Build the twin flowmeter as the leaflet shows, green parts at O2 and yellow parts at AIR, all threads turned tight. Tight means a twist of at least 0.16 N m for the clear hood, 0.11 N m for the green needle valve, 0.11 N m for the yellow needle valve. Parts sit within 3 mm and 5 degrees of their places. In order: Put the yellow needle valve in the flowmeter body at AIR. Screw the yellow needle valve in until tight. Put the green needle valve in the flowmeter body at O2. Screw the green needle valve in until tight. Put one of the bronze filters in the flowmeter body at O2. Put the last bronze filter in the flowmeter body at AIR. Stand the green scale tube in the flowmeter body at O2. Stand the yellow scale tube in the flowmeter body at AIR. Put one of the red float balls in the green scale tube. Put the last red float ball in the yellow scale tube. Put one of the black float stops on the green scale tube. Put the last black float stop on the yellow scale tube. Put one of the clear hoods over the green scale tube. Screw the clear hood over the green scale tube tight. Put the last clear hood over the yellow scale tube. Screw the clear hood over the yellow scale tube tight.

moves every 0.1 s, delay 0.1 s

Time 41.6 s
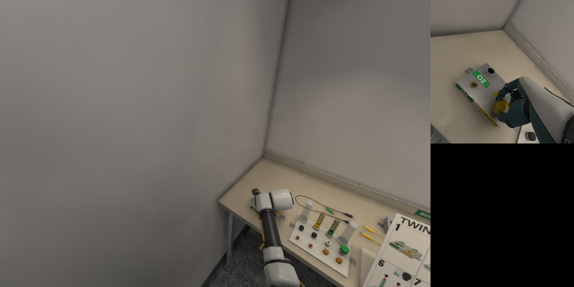C529 R568667378500600500547500588008t506531624i524564625m506544570r490542562l478541556e538622278

Rt512513496
Rt511515495i496487495
hold
Rt503499500i497501500
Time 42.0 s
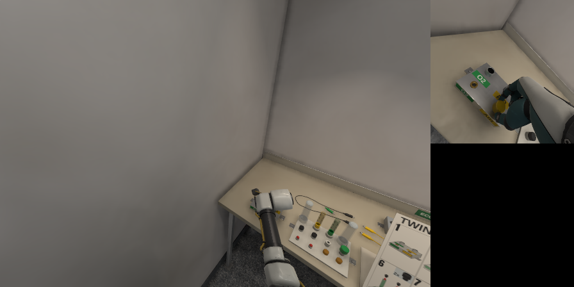C529 R568667378500600500547500588011t514529624i516566625m506544570r490542562l478541556e538623278

Rt501496499i499504500
Rt500495500i500504500
Rt495497500i504502500
Rt489501500i510499500
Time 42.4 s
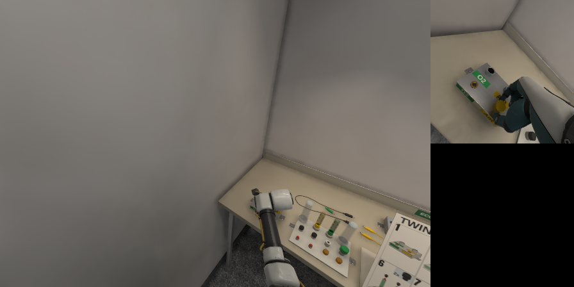C529 R568667378500600500547500588018t514525624i517570625m506544570r490542562l478541556e538623279

Rt485506500i514495500
Rt487508500i513493500
Rt495509500i506492500
Rt504512499i497489498
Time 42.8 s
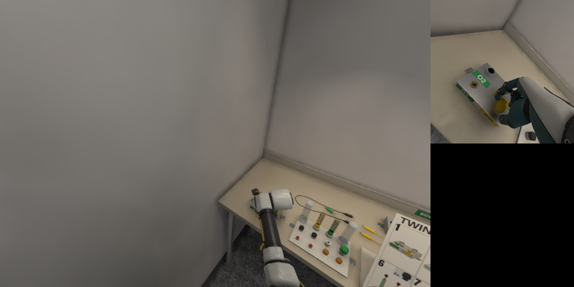C529 R568667378500600500547500588007t498532625i532563625m506544570r490542562l478541556e538622279

Rt511515498i492486496
Rt513509499
hold
Ri494490496
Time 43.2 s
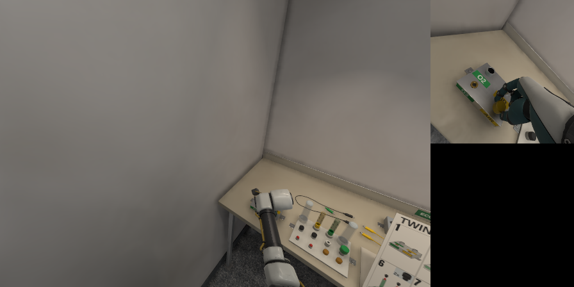C529 R568667378500600500547500588003t502535625i529561625m506544570r490542562l478541556e538622279

Rt512509498i493490496
Rt513510496i493489495
Rt513511496i493489495
Rt513513495i494488495
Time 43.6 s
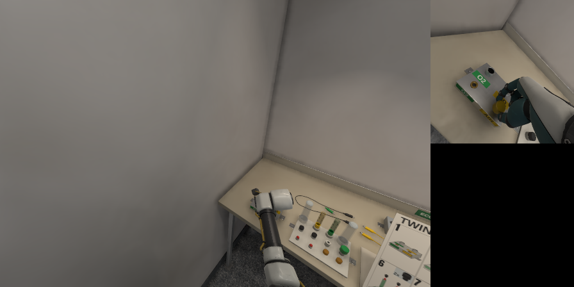C529 R568667378500600500547500588009t507531624i523564625m506544570r490542562l478541556e538622278

Rt512514495i495487495
Ri497486496
Rt504515496
Rt502509498i500492498
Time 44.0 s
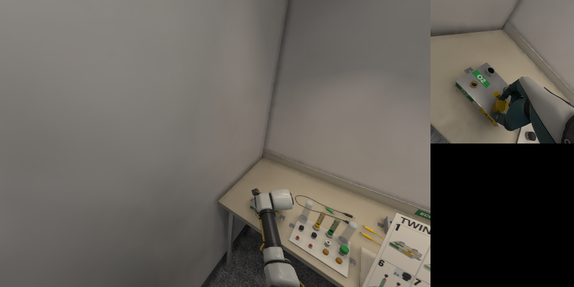C529 R568667378500600500547500588011t515529624i516566625m506544570r490542562l478541556e538623278

Rt500499499i499501499
Rt500495500i499505500
hold
hold
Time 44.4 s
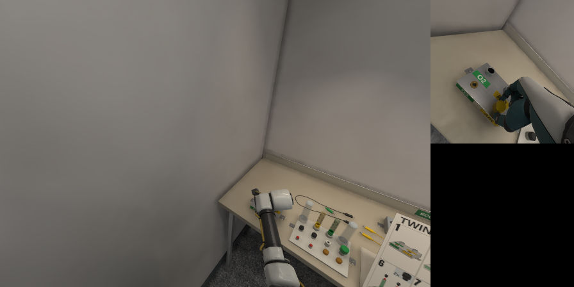C529 R568667378500600500547500588017t515525624i515570625m506544570r490542562l478541556e538623278

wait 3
Ri500499500m500499503r500500502l500499501
Rm500499504r500498504l501498504
Rt500503500
Rt500505500i500496501m500500502
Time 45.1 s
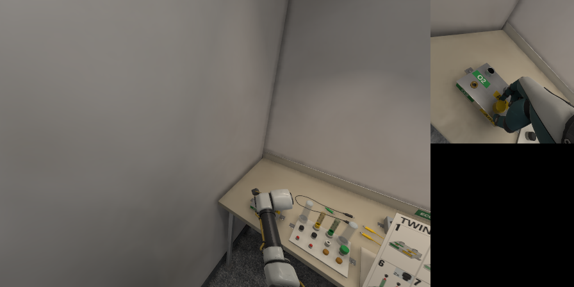C529 R568667378500600500547500588018t514524624i515571625m506543573r490541565l479540558e538622279

Rt500505500
Rt500505500i500495500
Rt501500500i500493500
Rt501504499i501494499
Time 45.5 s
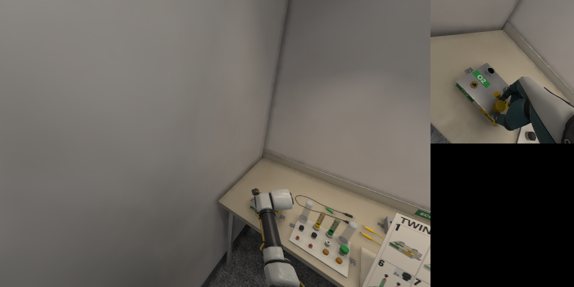C529 R568667378500600500547500588013t515528625i515567626m507543574r490540566l479539559e538623279

Rt501509497i502489497m500500498r500501498l500500498
Rt501515495i502486495m500500497r500500497
Rm500500497l501500497
Rt501514496m500500497r500500497
Ri502486496m500500497r500500497l501500498
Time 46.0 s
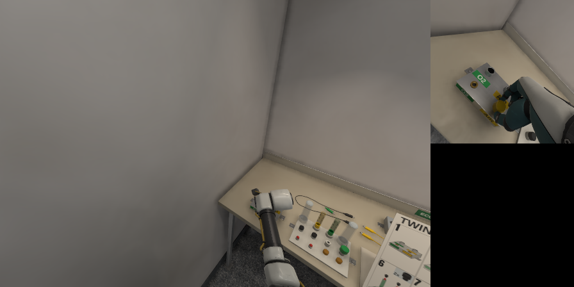C529 R568667378500600500547500588011t515529624i515566625m507543571r490540563l479539557e538623278

Rm500500497r500500497l500500498
hold
Rm500500497r500500497l500500498
hold
Rm500500497r500501497l500501498
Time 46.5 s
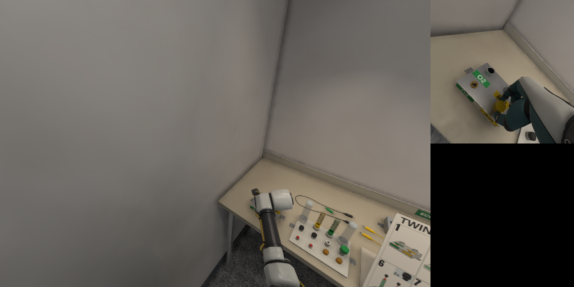C529 R568667378500600500547500588011t515529624i515566625m507543566r491540559l479539554e538623278

hold
Rm500501498l500501499
Rt501513497m500501498r499501499l500501499
hold
hold
Rm500501500r500502499l500501499
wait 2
Rt501511497i502489497m500500501r500499501l500500501
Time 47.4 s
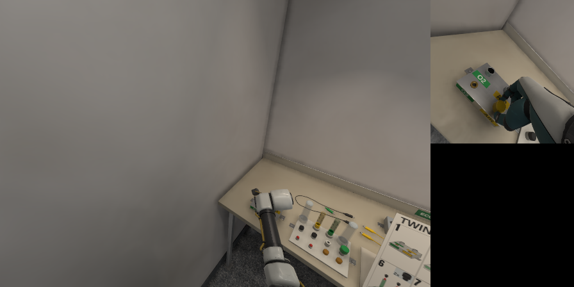C529 R568667378500600500547500588012t515529624i515567625m507545563r490542556l478542551e538623278

Rt500498500i500502500m500499502r500499502l500499502
Rt499495500i500505500m500499503r500499503
Rt495496500i505503500l501499502
Rt488500500i511499500m500500502r500499502
Rt485506500i515494500m500500502l501500502
Rt487508500i512493500r500500502
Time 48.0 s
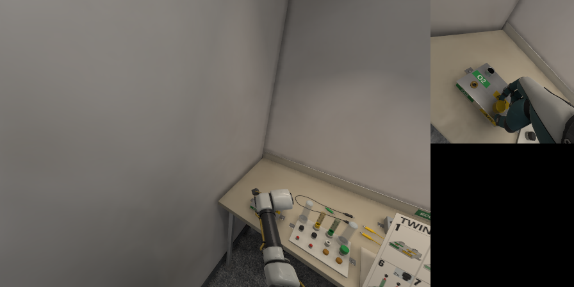C529 R568667378500600500547500588016t506526624i523569626m507544566r490541559l479541554e538623279

Rt496510500i504492499
Rt506512499i497489498m500500501l500500501
Rt512515498i493486496r500500501
Rt513509499i494489497m500500501
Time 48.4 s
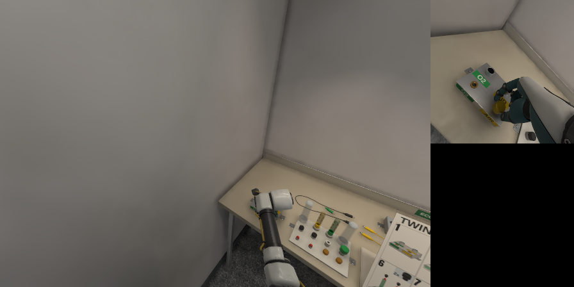C529 R568667378500600500547500588001t500536624i530560625m507544568r490541561l479541555e538622279

Ri494490497m500500501
Rt512508499i493490497
Rt512509498i493489496l500500501
Rt512510497i493489495
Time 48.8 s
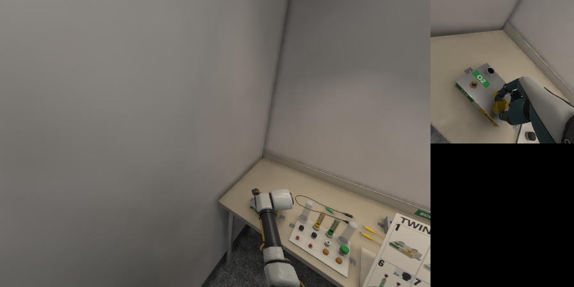C529 R568667378500600500547500588005t503534625i527562626m507544569r490541562l478541556e538623279

Rt513512496i494488495r500500501
Rt513513495i494488495
Rt512514495i495487495
Ri497486496m500500501
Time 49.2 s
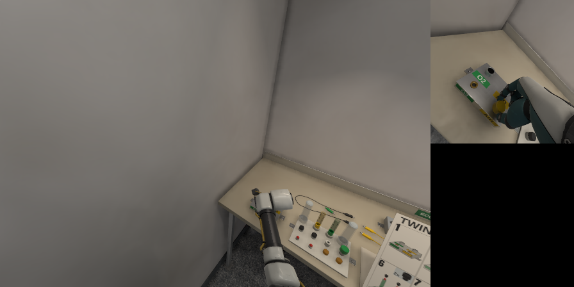C529 R568667378500600500547500588010t510530625i519566626m507544569r490541562l478541556e538623278

Rt503499500i497500500
Rt501497500i499503500
Rt501495500i500504500
Rt498497500i503503500
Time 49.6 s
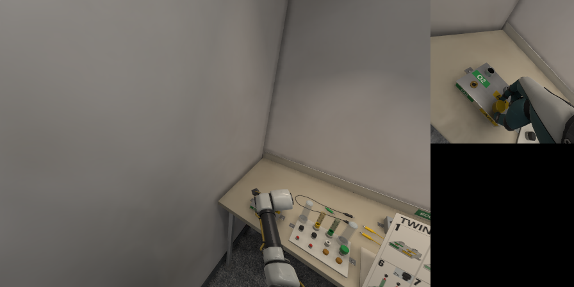C529 R568667378500600500547500588015t514527625i515569626m507544570r490541562l478541556e538623278

Rt491500500i509500500
Rt485505500i513496500
Rt485508500i513493500
Rt492509499i507492499
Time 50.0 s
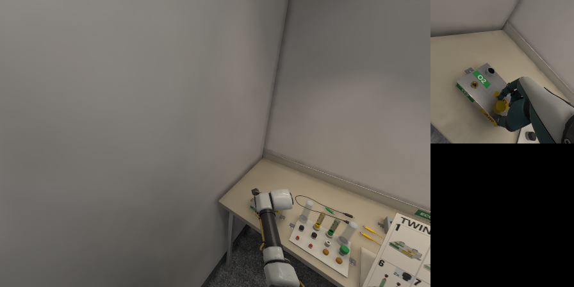C529 R568667378500600500547500588014t503527625i526568626m507544570r490541562l478541556e538622279

Rt503511499i500490498
Rt510514499i494487497
Rt512513498i493486496
Rt512508499i494490497
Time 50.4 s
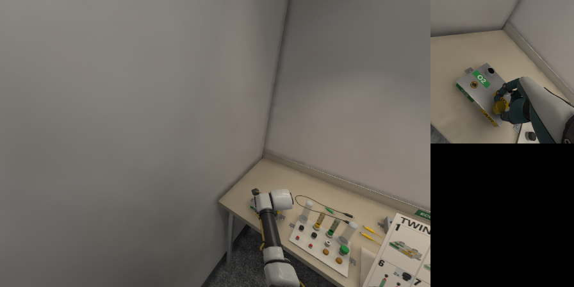C529 R568667378500600500547500588000t501537624i529560625m507544570r490541562l478541556e538622279

Rt511507499
Rt512507498i493490496
Rt512509497
Rt513510496i493489495
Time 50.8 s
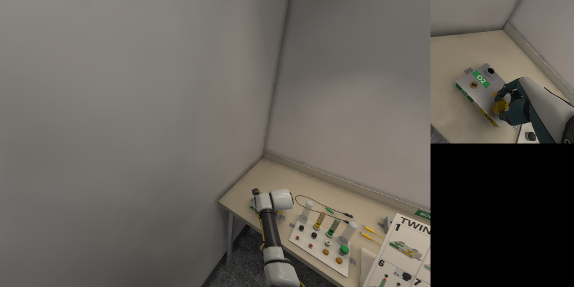C529 R568667378500600500547500588005t504534625i526563626m507544570r490541562l478541556e538622278

Rt512512496i494488495
Rt512513495i494487495
Ri496486496
Rt508515495
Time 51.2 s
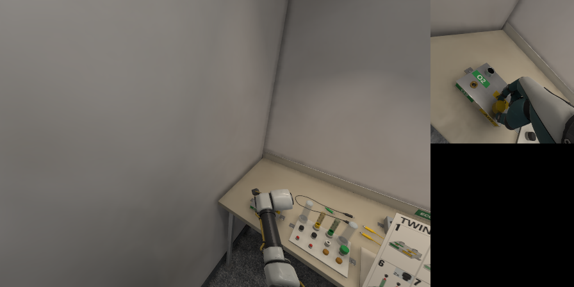C529 R568667378500600500547500588011t512530624i518566625m507544570r490541562l478541556e538623278

Rt501498500i498502500
Rt500495500i499505500
Rt499496500i501504500
Rt494498500i507502500
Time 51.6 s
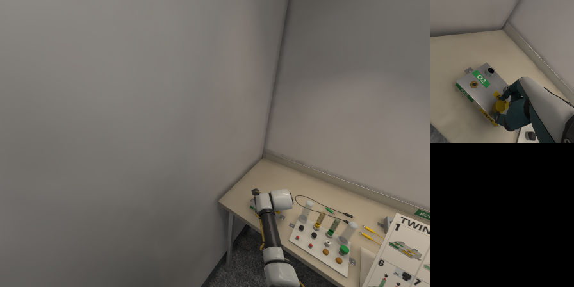C529 R568667378500600500547500588016t514526624i515569625m507544570r490541562l478541556e538623278

Rt488503500i512497500
Rt485507500i514493500
Rt489508500i510492500
Rt498510500i503491499
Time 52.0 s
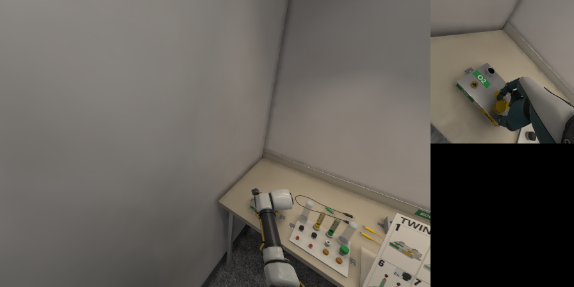C529 R568667378500600500547500588011t500529625i529566626m507544570r490541562l478541556e538622279

Rt507513499i496488497
Rt511514498i492486496
Rt512509499i493489497
Rt512508499
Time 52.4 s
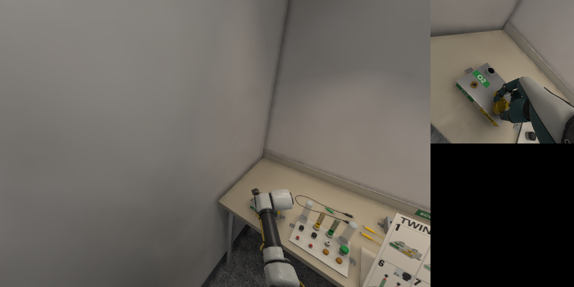C529 R568667378500600500547500588001t501536624i529560625m507544570r490541562l478541556e538622279

Rt512508498i494490496
Rt512510497i493489495
Rt513511497i493489495
Rt513512496i494488495
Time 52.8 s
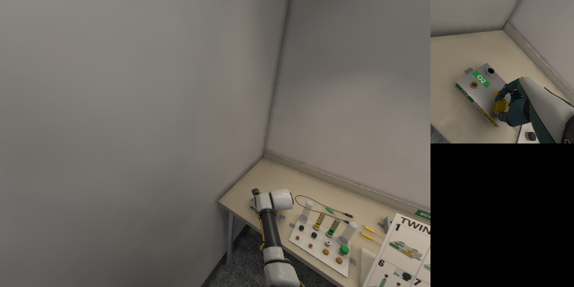C529 R568667378500600500547500588007t505532625i525563626m507544570r490541562l478541556e538623278

Rt513514495i495487495
Ri495486495
Rt509515495
Rt502499500i497501500
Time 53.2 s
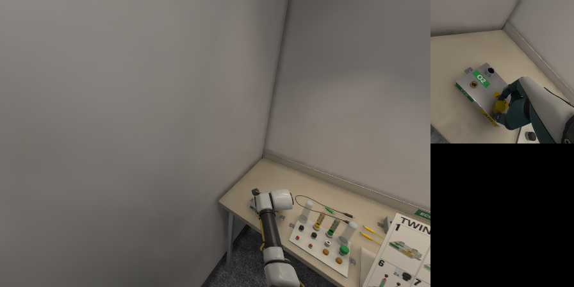C529 R568667378500600500547500588011t514529625i516566625m507544570r490541562l478541556e538623278

Rt500496499i500504500
Rt499496500i500505500
Rt495497500i504503500
Rt489501500i510499500
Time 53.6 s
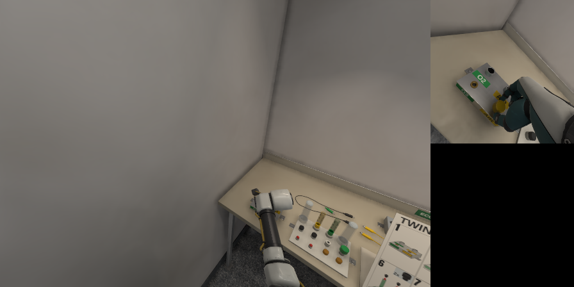C529 R568667378500600500547500588017t514526624i515570625m507544570r490541562l478541556e538623279

Rt485505500i514494500
Rt486508500i513492500
Rt494509500i506492500
Rt504512499i498489498
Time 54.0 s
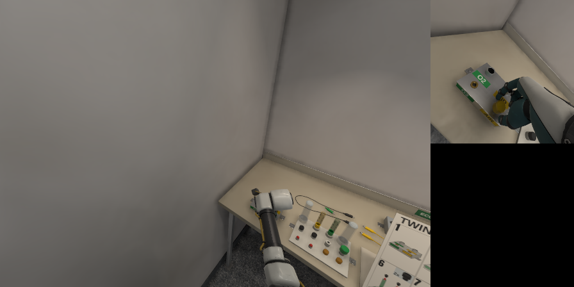C529 R568667378500600500547500588010t498530625i531565626m507544570r490541562l478541556e538622279

Rt511515498i493486496
Rt513509499i493489496
Rt512508499
Rt512508499i494490496
